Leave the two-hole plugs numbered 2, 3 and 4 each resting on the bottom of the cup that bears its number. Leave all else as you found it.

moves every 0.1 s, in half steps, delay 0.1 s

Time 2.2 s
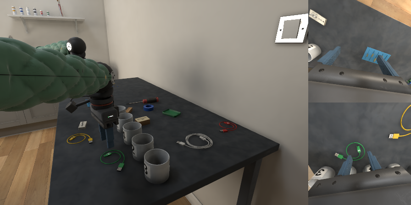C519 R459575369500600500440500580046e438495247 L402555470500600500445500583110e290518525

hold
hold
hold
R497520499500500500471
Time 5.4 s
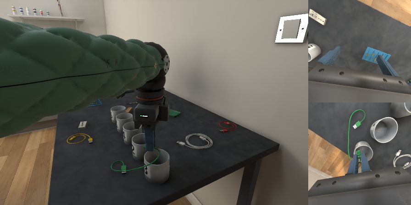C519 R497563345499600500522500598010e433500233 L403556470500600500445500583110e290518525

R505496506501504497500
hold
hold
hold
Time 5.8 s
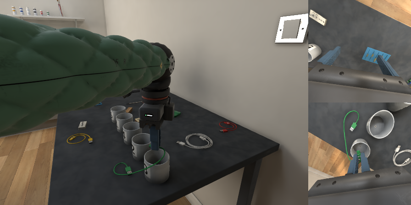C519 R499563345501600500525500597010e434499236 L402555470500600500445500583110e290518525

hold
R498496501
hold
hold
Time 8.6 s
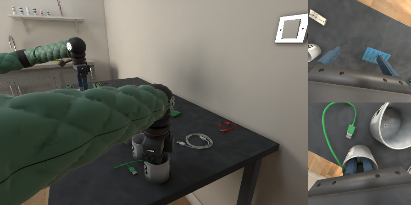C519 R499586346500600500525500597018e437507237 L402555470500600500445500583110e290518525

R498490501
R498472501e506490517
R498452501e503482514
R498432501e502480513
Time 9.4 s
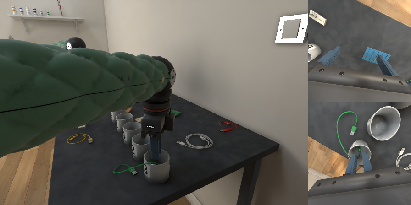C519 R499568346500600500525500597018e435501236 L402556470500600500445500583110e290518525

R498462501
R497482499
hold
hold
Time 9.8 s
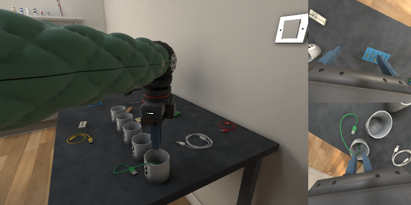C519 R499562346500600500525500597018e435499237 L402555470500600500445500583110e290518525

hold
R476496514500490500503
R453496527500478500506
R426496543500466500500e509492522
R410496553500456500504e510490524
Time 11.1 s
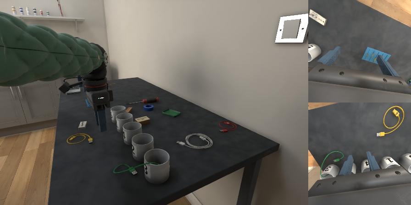C519 R451563375500600500446500584041e439492250 L402556470500600500445500583110e290518525

R384504568500444500500e522488585
R390510566501444502500e520492586
R401528558501448502500e521502583
R422544545501456502500e520514577
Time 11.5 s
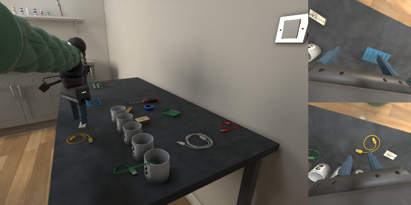C519 R428564389500600500418501557046e442489265 L402555470500600500445500583110e290518525

R446548531500468500500
R467536519500480500500
R482520509501490502500
hold
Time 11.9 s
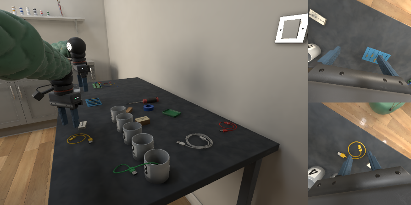C519 R416573396500600499406501535046e445491276 L402556470500600500445500583110e290518525

R499498498
hold
hold
hold
hold
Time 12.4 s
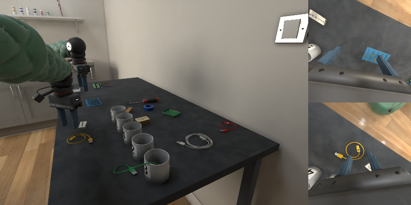C519 R416574397499600500406500534046e445491277 L402556470500600500445500583110e290518525

R499498498
hold
R499498498
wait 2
R500520496501498497471
R502542495
R501550493
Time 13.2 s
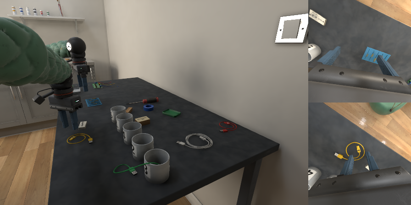C519 R416577396500600500406500533027e445492277 L402555470500600500445500583110e290518525

R500540496e508522512
R498532496e506516513
R497524499
R497514499
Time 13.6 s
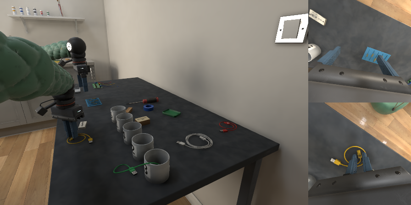C519 R416585395500600500406500533017e447496278 L402556470500600500445500583110e290518525

hold
R499502498500500500483
hold
hold
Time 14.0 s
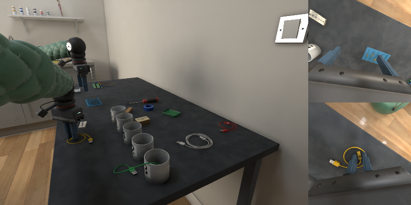C519 R416586395500600500406500533010e447497278 L402555470500600500445500583110e290518525

hold
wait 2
R501478497
R504454498502504499500
R513426496502514499500e489474487
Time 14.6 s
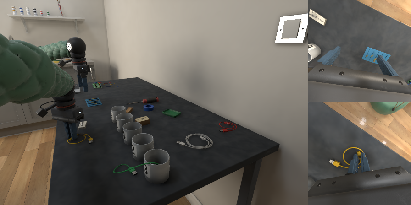C519 R416585395500600500406500533010e447497277 L402556470500600500445500583110e290518525

R524410490500526500500e486464480
R540402487500536500500e485468474
R555408484500544500500e485472470
R563438482500550500500e489484477
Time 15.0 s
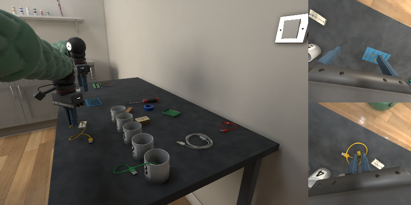C519 R421569394501600501412500548010e444490271 L402555470500600500445500583110e290518525

R565466483500556500500e494494483
R567488482500558500500e498502487
R569494482500558500500
R573498484500558500500
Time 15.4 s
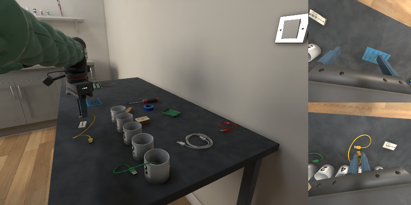C519 R435560391500600501436500577010e441487265 L402555470500600500445500583110e290518525

R574498488499558498500
R577500493499558498500e503502510
R577500498502556499500e503500516
R582502504502558499500e507502523
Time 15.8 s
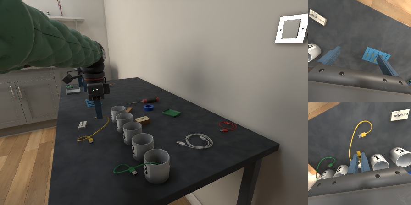C519 R451561388500600500473500596010e441487263 L402556470500600500445500583110e290518525

R584502508500558500500e511508532
R579506510499552498500e511504539
R570504510499546498500
R554500511501536497500
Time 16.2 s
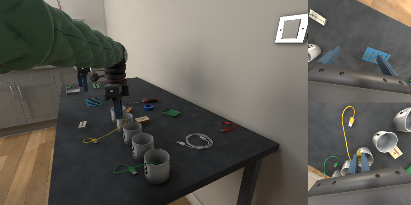C519 R468562389500600500513500599010e442487266 L402556470500600500445500583110e290518525

R537500506502524499500
R519498502502512499500
hold
R498496501499500498500
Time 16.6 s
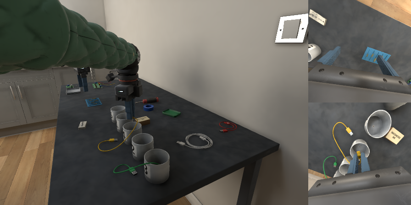C519 R477563391500600501531499595010e443488269 L402555470500600500445500583110e290518525

hold
hold
hold
R497522499
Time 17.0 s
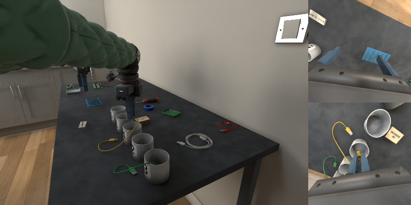C519 R477563391501600500531499595010e443487270 L402555470500600500445500583110e290518525

R497550499501500502500e512524521
R497572499
R498574501
R498566501500500500500
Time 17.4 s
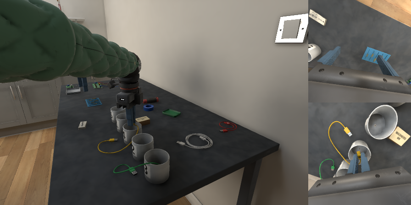C519 R477571391500600500531500595010e444491270 L402555470500600500445500583110e290518525

R497552499
R497538499e510518524
R497528499500500500500
hold
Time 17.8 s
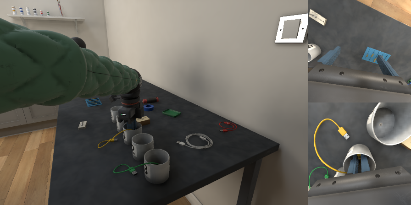C519 R477584391500600500531500595010e446496272 L402556470500600500445500583110e290518525

R497502499
hold
hold
R497498499500500500510
R497498499500500500508
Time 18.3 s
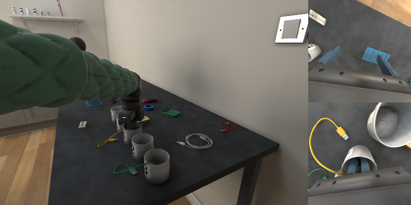C519 R477585391500600500531500595010e446496272 L402555470500600500445500583110e290518525

hold
hold
hold
hold
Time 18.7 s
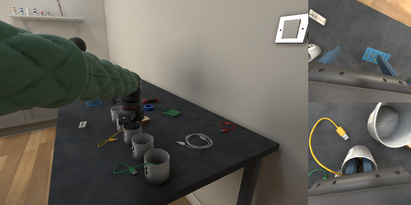C519 R477586391500600500531500595018e446496272 L402556470500600500445500583110e290518525

R498488501
R498470501
R498448501
R497430499
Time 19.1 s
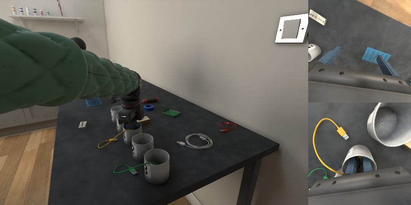C519 R477584391499600500531500595018e446495272 L402556470500600500445500583110e290518525

R499424498e494474510
R500422500
R498430501
R497448499
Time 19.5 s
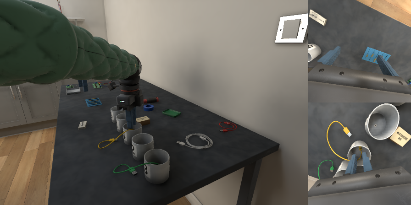C519 R477569391500600500531500595018e443490270 L402555470500600500445500583110e290518525

R499466498
hold
hold
hold
